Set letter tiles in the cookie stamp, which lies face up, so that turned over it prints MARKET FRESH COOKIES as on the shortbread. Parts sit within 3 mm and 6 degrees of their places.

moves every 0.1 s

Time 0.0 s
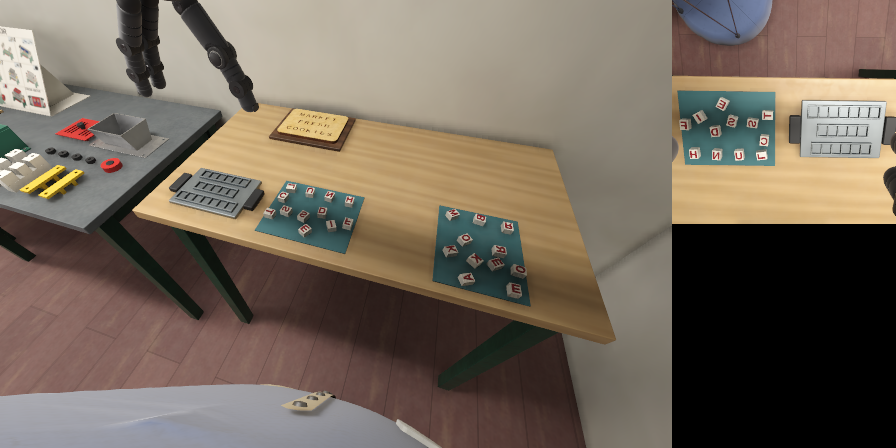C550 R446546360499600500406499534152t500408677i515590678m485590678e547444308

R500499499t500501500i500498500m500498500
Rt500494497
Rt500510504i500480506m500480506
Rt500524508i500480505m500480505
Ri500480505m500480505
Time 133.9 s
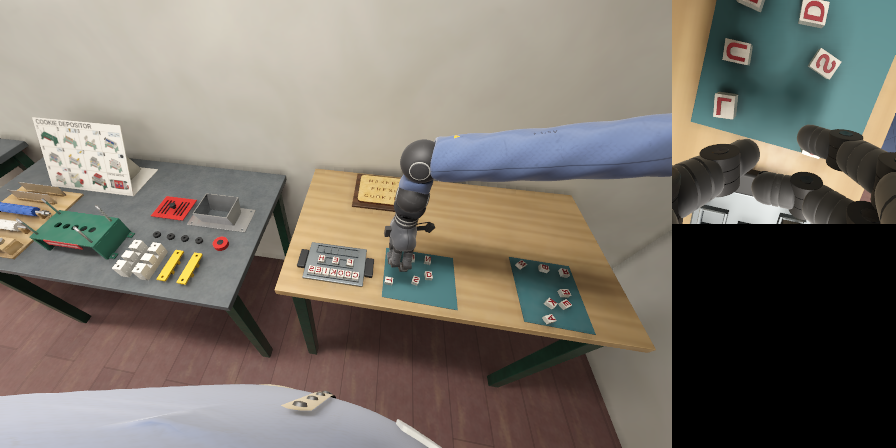C550 R549679367500600498498498400012t500470677i515519678m485489660e636552331

R564498492500529499500
R565500490500530500500
R566498491500530500500e549499453
R565499490500530500500
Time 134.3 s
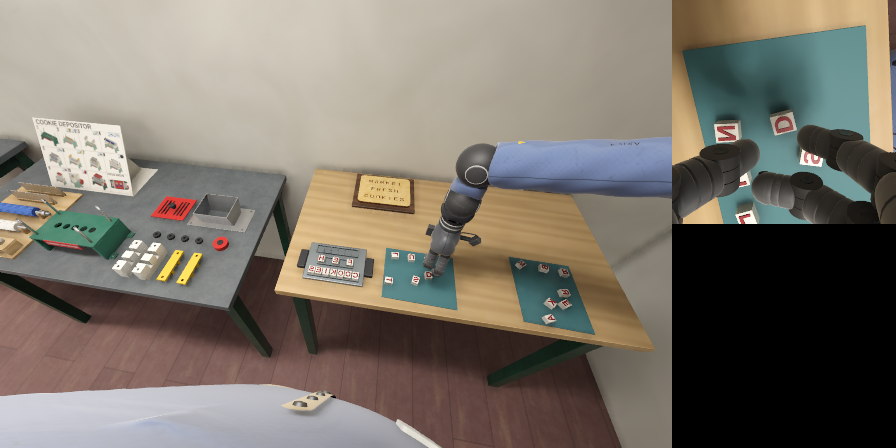C550 R577679363499600499457498410012t500470677i515519678m485489660e657550313

R564498490500529499500
R564499490500529499500
R564498491500530499500e534500452
R564499491500530499500e531499453
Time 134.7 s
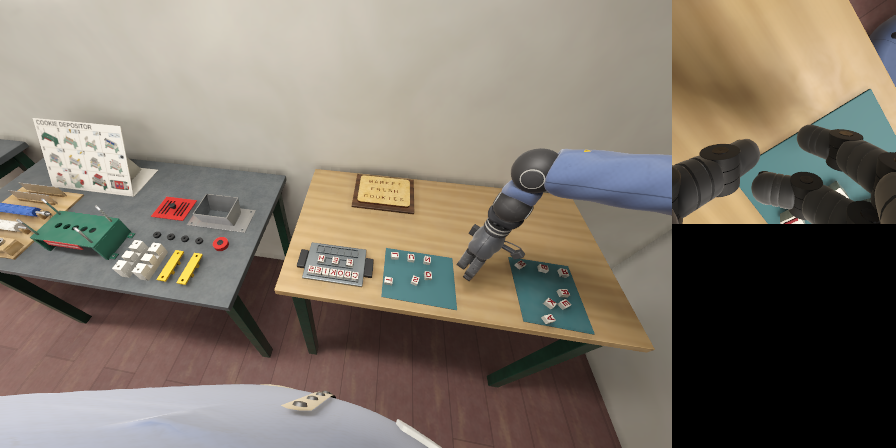C550 R601679360499600499426498432012t500470677i515519678m485489660e673550293

R564499491500529499500e527501454
R565499490500529499500e524503454
R565498490500530499500e521502456
R565498491500530499500e519503459
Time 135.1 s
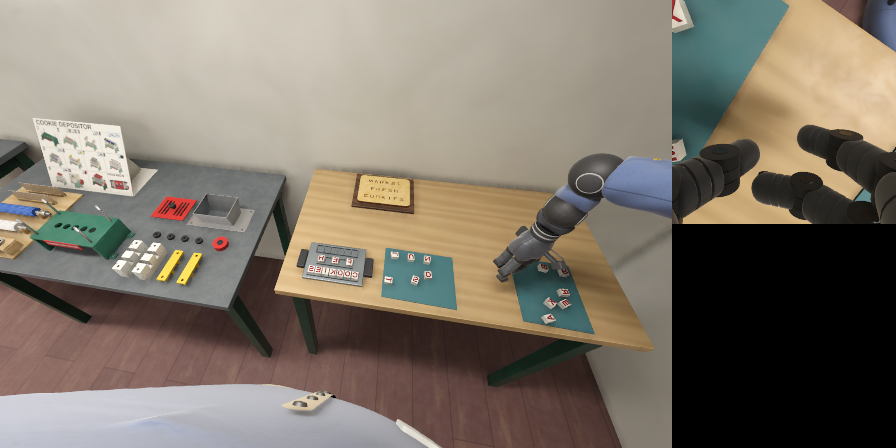C550 R632679356498600499403498475012t500470677i515519678m485489660e683551274

R564499491500529499500e516504462
R564500491500529499500e513504465
R564501491500530499500e511506468
R563505491500529499500e508507472
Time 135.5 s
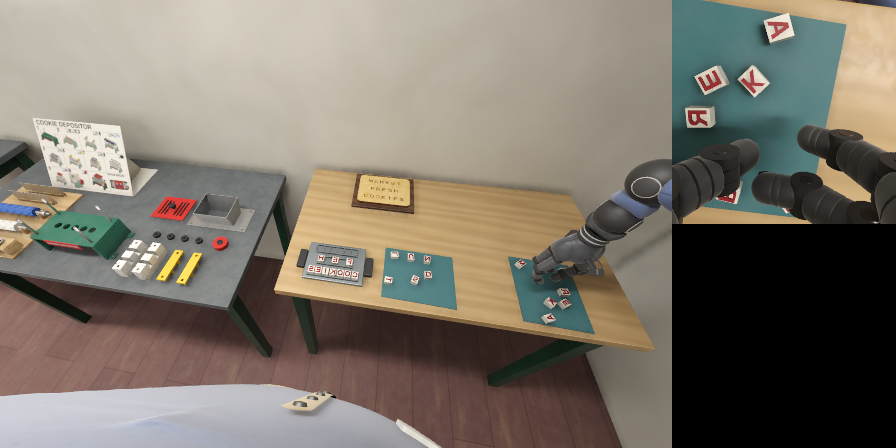C550 R659680352498600499402498517012t500470677i515519678m485489660e689551259

R554510492500525499500e506509481
R543513493500520499500e503508488
R528514495500514499500
R517511497501508499500
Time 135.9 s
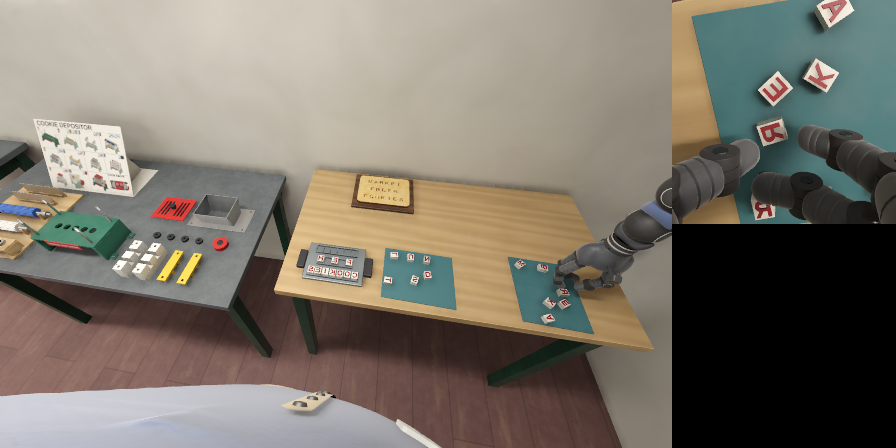C550 R676686350498600500409498543012t500470677i515519678m485489660e690554253

R506508498501504499500
R501501499
R499498500500500499500
hold
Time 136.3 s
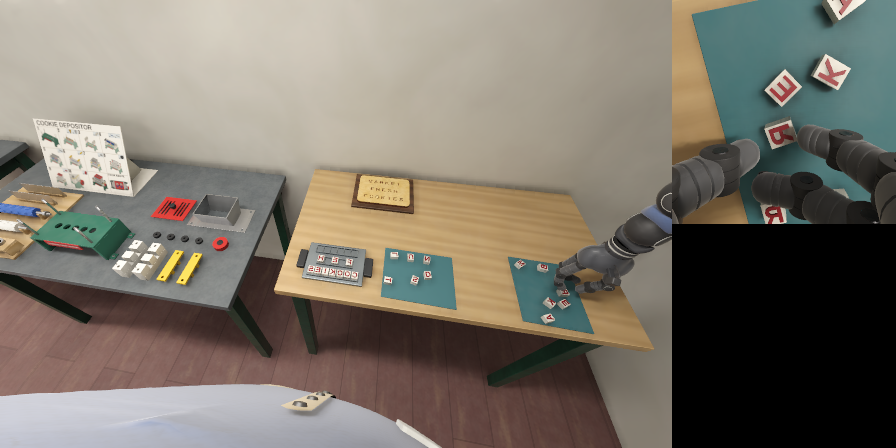C550 R677687349499600500410499544012t500470677i515519678m485489660e690556252

R498499500e500507501
R498505500500497500500
R497511500500494500500
R497512501
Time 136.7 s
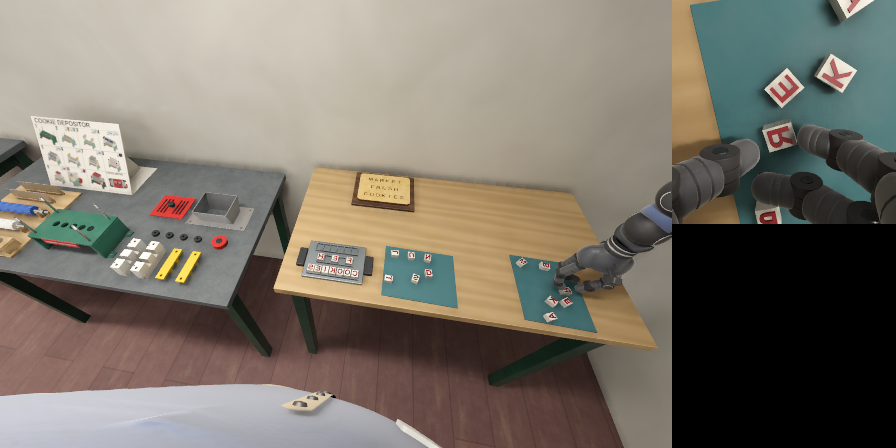C550 R677688350499600500408499540012t500470677i515519678m485489660e690555252

R498512499
R499508499
R499505499
R498502499
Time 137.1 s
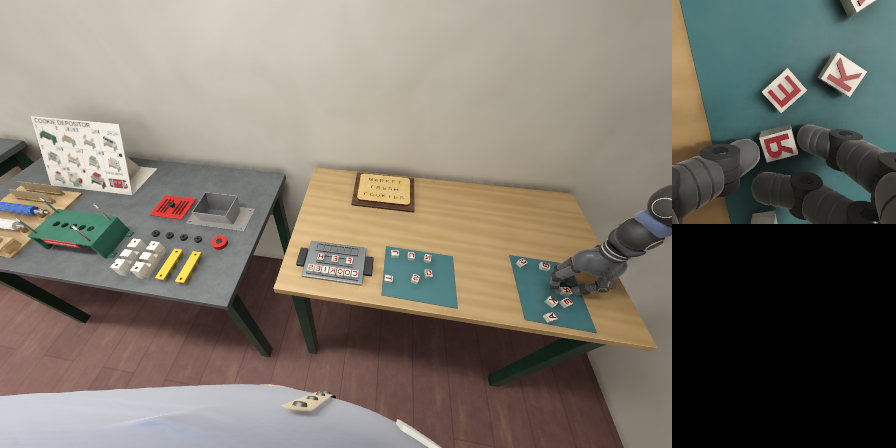C550 R677692350499600500408499540012t500470676i515519678m485489660e690558254

hold
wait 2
Rt500503500i500496499
Rt500502501
Ri500496499
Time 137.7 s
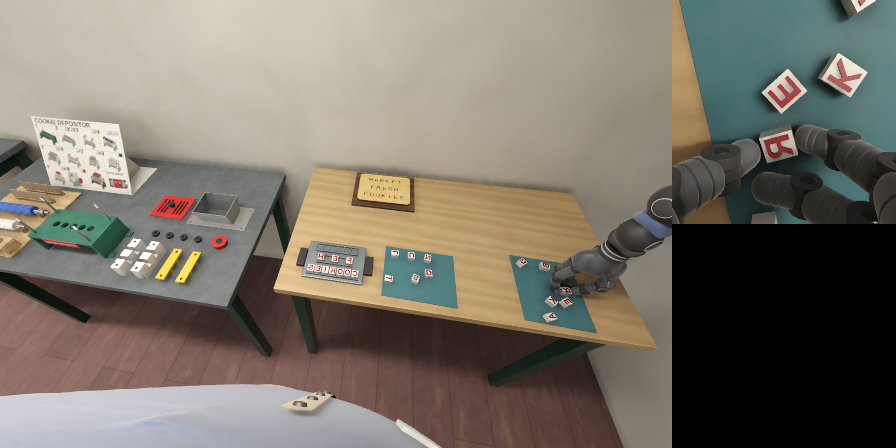C550 R677692350499600500408499540010t500471677i515517678m485489660e690558254

Rt500502501i500497499
Rt500504500i500497499
Rt500505499i500497499
Rt500505499
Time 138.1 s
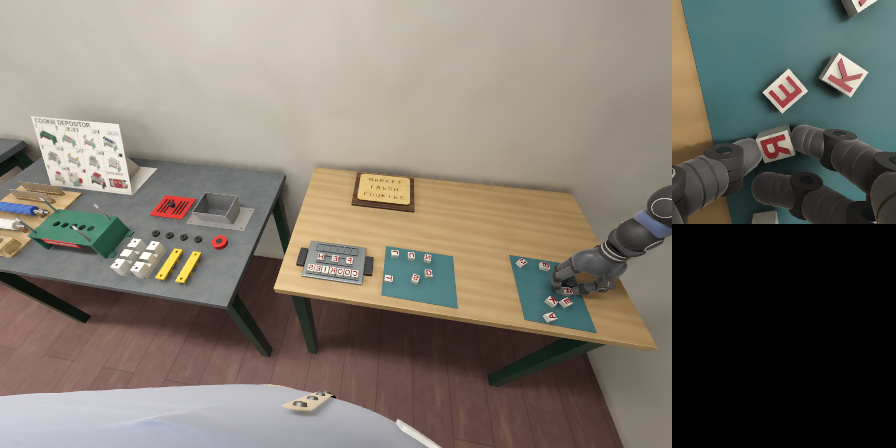C550 R677692350499600500408500540007t500472678i515514677m485489660e690558254

R498500500i500497500
Rt500505499
hold
Rt500503499i500496499
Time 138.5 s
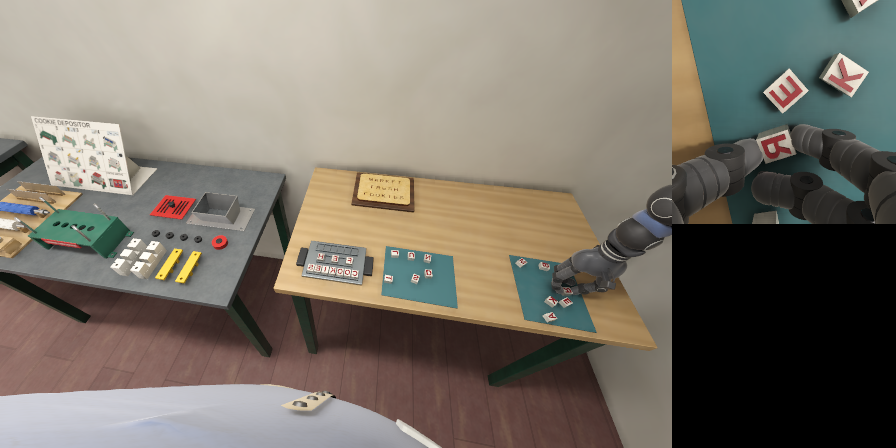C550 R677692350500600500408500540006t500473677i515514678m485489660e690558254

Ri500495498
R498498500
R498492500t500504499
R497484500
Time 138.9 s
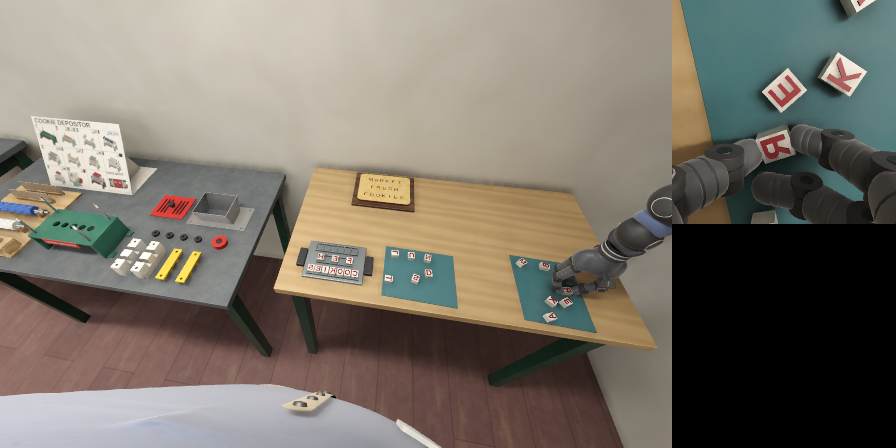C550 R677691350499600500408499540006t500473677i515513677m485489660e690557253

R492476500500498500500
R484473501500496500500e500490502
R472474503500493500500e499489508
R460479505500491500500e497491512
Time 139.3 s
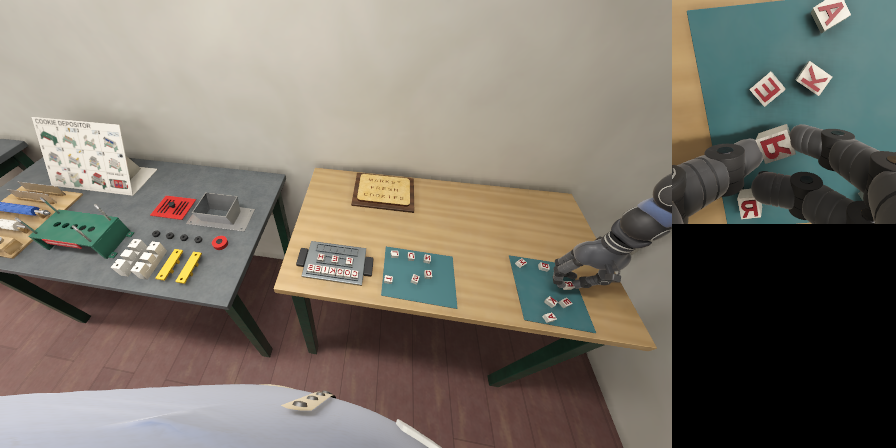C550 R671682351499600500406499535006t500473677i515513677m485489660e690553253

R447487507499488500500e494498521
R438492508499486500500e492500528
R433497509500485500500e490501532
R433498509500485500500e488502535
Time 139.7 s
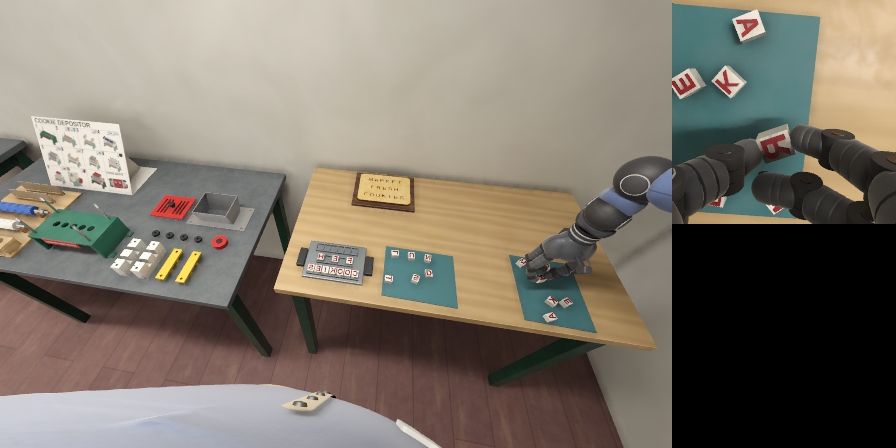C550 R647678354500600500401500516006t500473677i515513677m485489660e687552263

R433498508500485501500e487501537
R433499508499485501500
R434498508500485500500
R433499508500485500500
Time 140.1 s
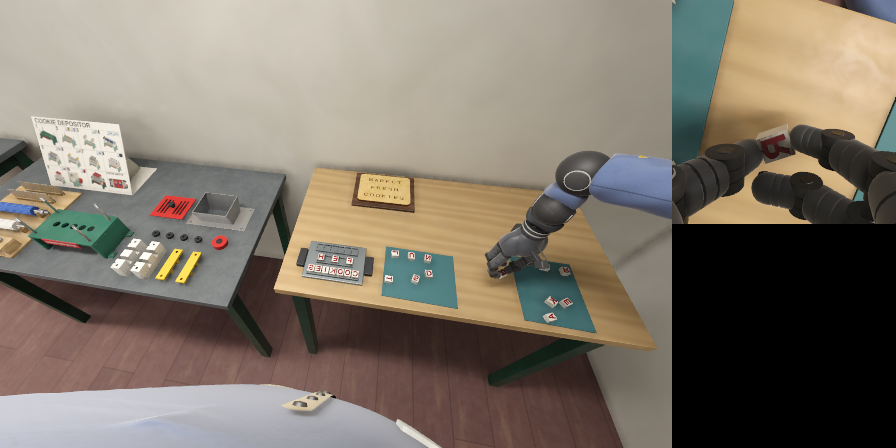C550 R620679358500600500400500494006t500473677i515513677m485489660e680552280

R434498509500485500500e476504543
R434498509500485501500e473500545
R434499509500485501500
R433500507500485500500
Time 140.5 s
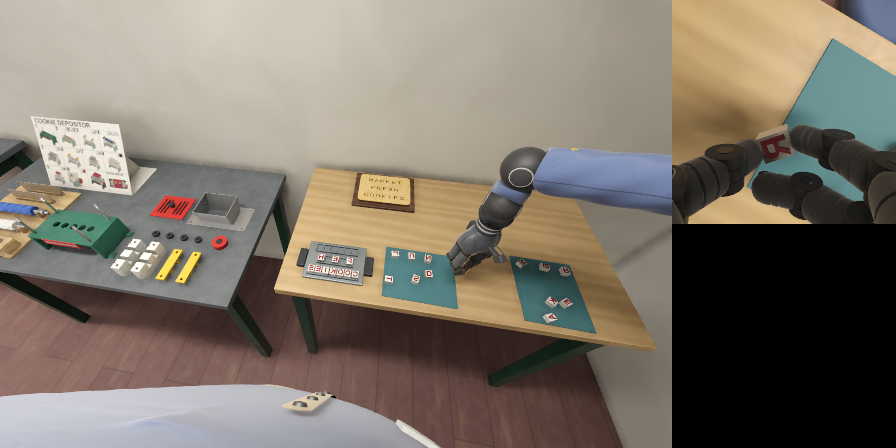C550 R593679362500600499404500473006t500473677i515513677m485489660e669553299

R434496509500485500500
R433499509500485500500e460503545
R433499509500485501500e458502544
R433499509500485501500e455502543
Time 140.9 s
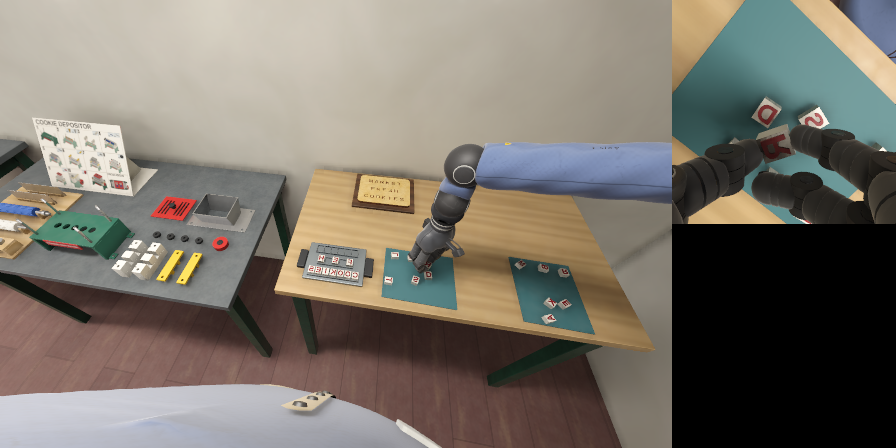C550 R569680365500600499411500455006t500473677i515513677m485489660e652555319

R434500507500485500500
R434496509500485500500
R434498508500485500500
R434500508500485500500e447505533
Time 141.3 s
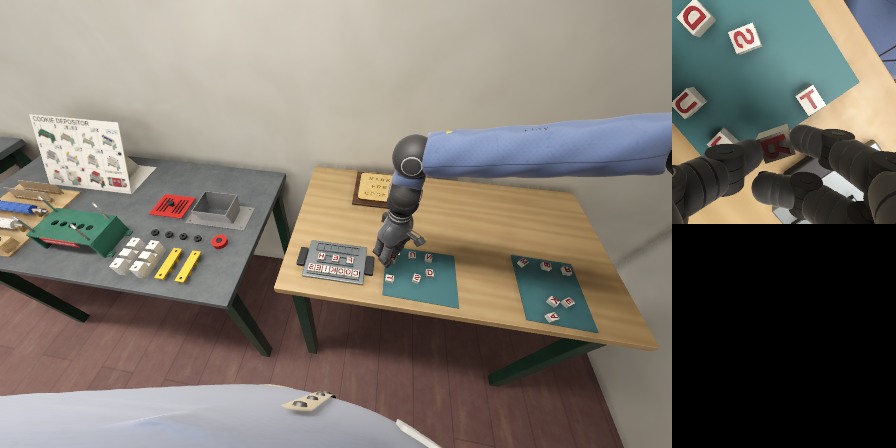C550 R538677369501600499425500434006t500473677i515513677m485489660e631554335

R434502508500485501500e444505531
R435504509501485501500e444502528
R444509506501487500500e445493525
R455509506501490500500e453489519
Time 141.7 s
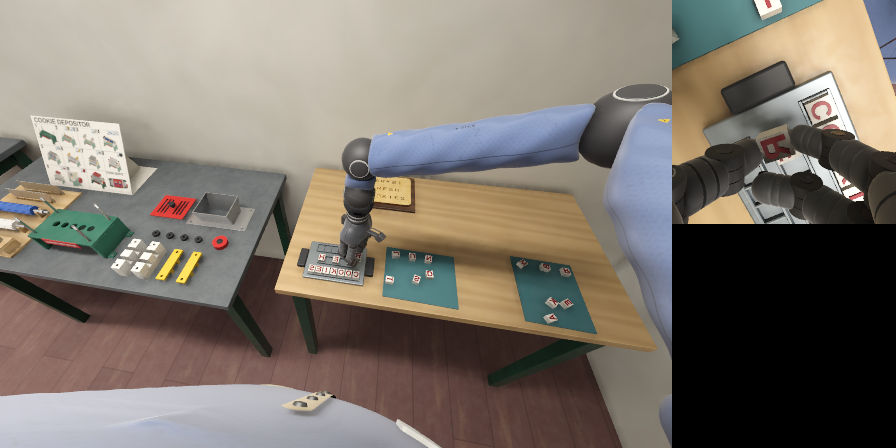C550 R513681373501600499440500420006t500473677i515513677m485489660e607555347

R469510504501493500500e467497512
R481510502500496501500e483505507
R492506500500498501500e494507502
hold
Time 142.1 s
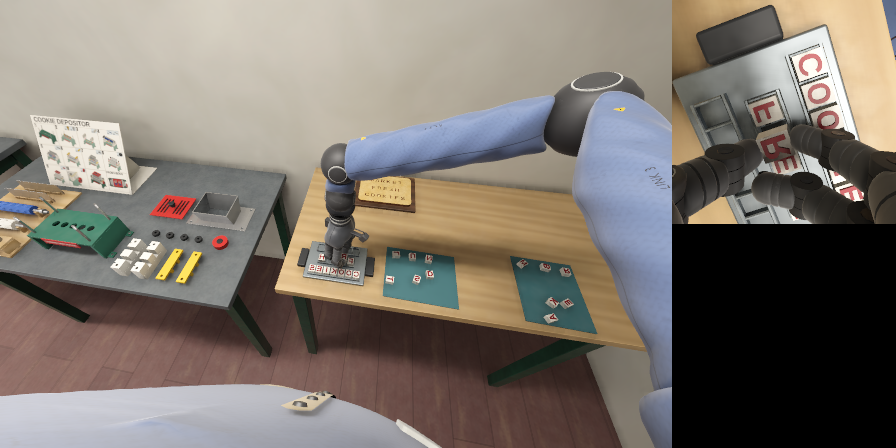C550 R504685374501600499446500416006t500473677i515513677m485489660e598554351

hold
hold
R498504500
R498508501500501500500
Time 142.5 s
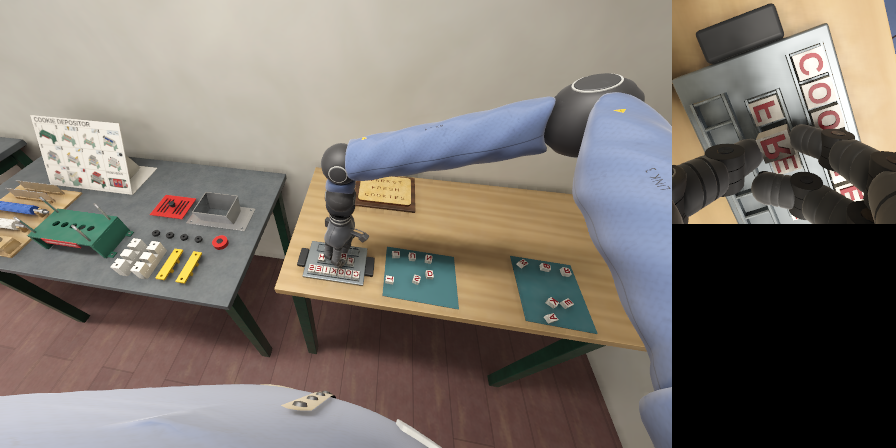C550 R504685374500600499446500416006t500473677i515513677m485489660e597555351

R499509501
R499506500
R499504499
R499502499
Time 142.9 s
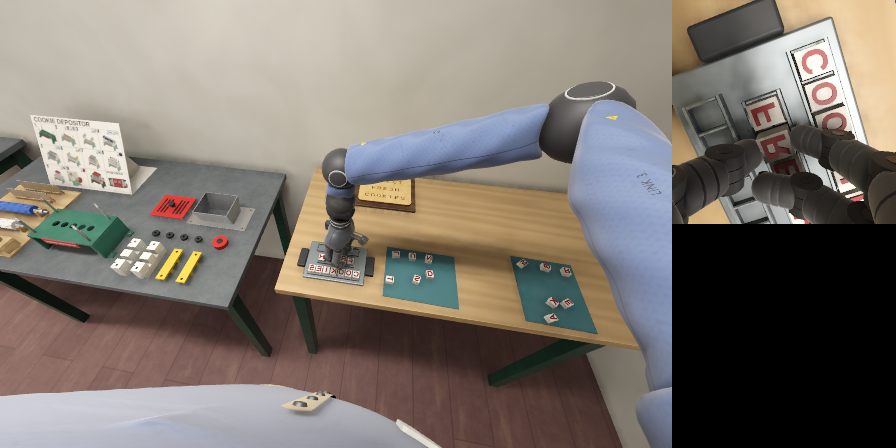C550 R504689374500600499445499416006t500473677i515513677m485489660e597557351

R499501500
hold
R498500500
hold
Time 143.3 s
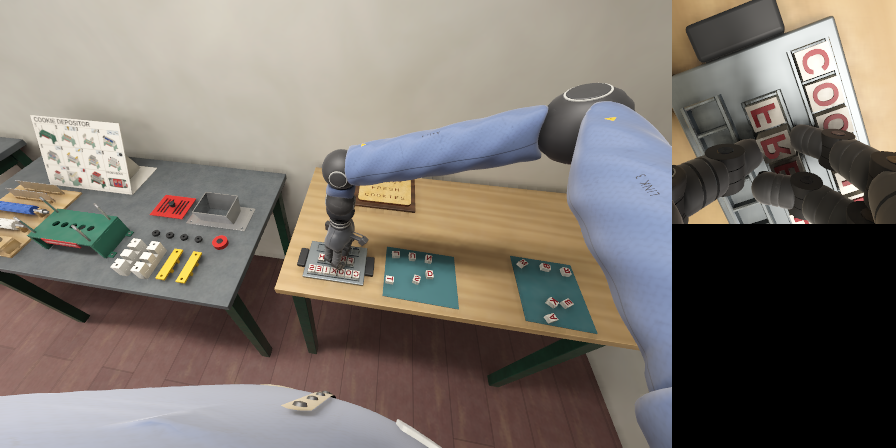C550 R504689375500600499445500416006t500473677i515513677m485489660e597558351

hold
hold
Rt500497500i500502500
hold
R499499499t500498499
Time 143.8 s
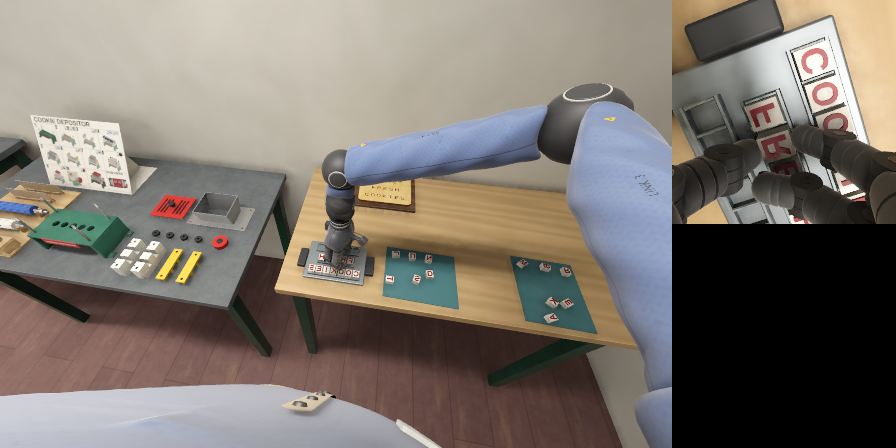C550 R504689375500600499445500416007t500472677i515514677m485489660e597558351

Rt500497500i500502500
Rt500496500
Rt500495501i500502500
Rt500495501i500503500
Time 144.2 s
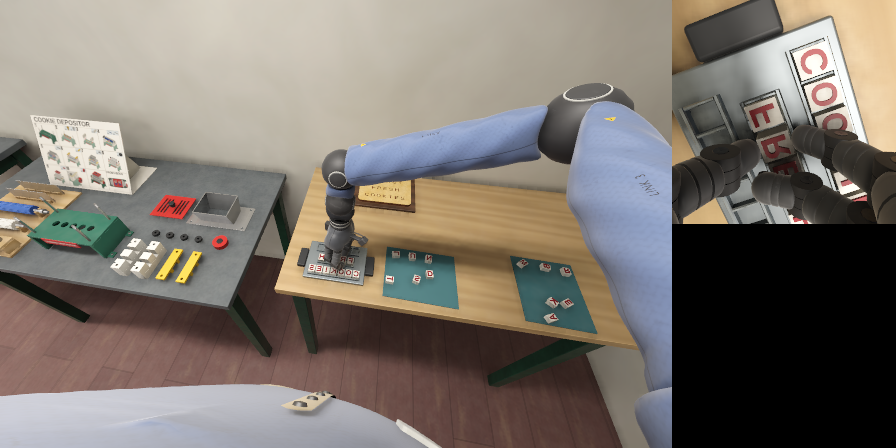C550 R504689375500600499445500416009t500471676i515515677m485489660e597558351

Rt500494502
Ri500504501
hold
hold
Rt500494501
hold
R499500500500500500500
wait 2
R499495500
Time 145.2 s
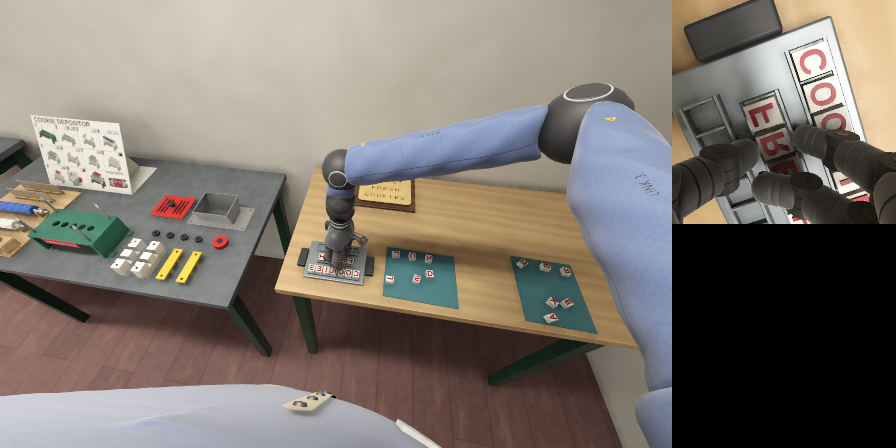C550 R503689375500600499445499416010t500470677i515516677m485489660e597558351

R500488500
R501482499500498500500t500497501
R503480498500494500500t500503500
R508482496500487500500t500504499
